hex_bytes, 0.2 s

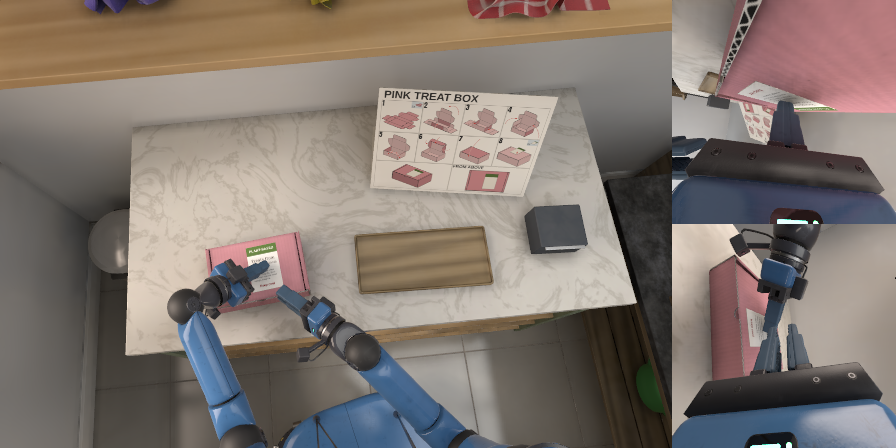R -123 1136 203, -78 20 59, -5 -96 26, 14. L -186 1199 281, 63 58 52, -63 -1 77, 0. Base. Camera 1292, 0 95 31, 100 0 0

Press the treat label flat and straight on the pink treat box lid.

800800800800800800D977A67A2778800800800FEF800800800
